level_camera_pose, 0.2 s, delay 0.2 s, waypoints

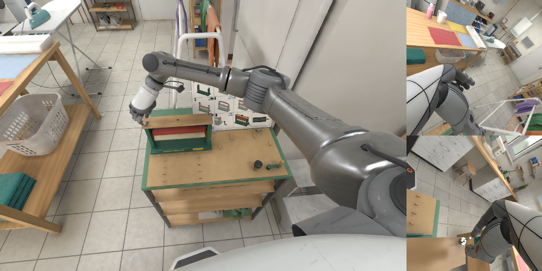R -237 528 502, -31 93 19, -51 1 -86, 8, tips 16 33 134, 17 68 135, 7 47 80, -11 44 71. L -384 111 365, 48 39 79, 86 -37 -34, 104, tips 9 10 133, 25 -112 135, 6 -113 135, -11 -113 131. Base. Head -17 52. Camera 755, 0 79 62, 100 0 0
R441632375469593519449501414008t500500500i500500500m500500500r500500500 L404528341548539579586463466104t500500500i500500500m500500500r500500500 B500500500 E500500

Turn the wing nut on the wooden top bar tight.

R441633375454589505489500401007 L404528341548539578586463466104 B500500501
